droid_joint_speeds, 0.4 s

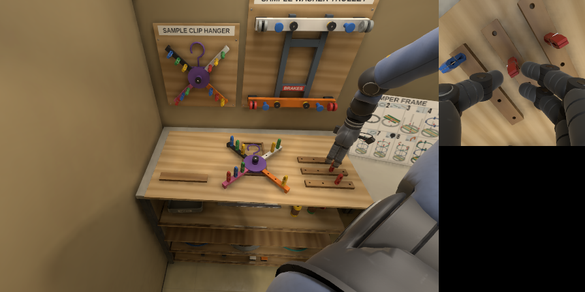R joints -2 123 -46 114 -35 14 0, 391 -802 915, -1 1 -100, -29 96 1, 21, tips 0 -23 176, 15 21 178, -15 21 178. Torso joints 721. Base. Head -32 41. Camera 136 -67 1544, 63 -39 -67, -53 -85 -1

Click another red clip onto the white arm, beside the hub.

[-0.04, -0.07, 0.01, -0.02, 0.01, -0.06, -0.01, 0.96, 0.000, 0.014, 0.000, 0.000, -0.018, 0.000, 0.000, -0.016, 0.000, 0.000, 0.000, 0.000, 0.000, 0.00, 0.00]
